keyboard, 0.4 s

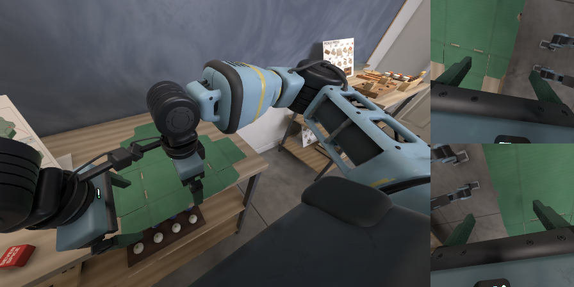R -69 323 208, -1 100 2, -49 -2 87, 110. L -184 310 132, 13 94 31, 48 21 -85, 110. Base. Camera 431, 0 68 74, 100 0 0

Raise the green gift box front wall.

B 6 -41 -0.2
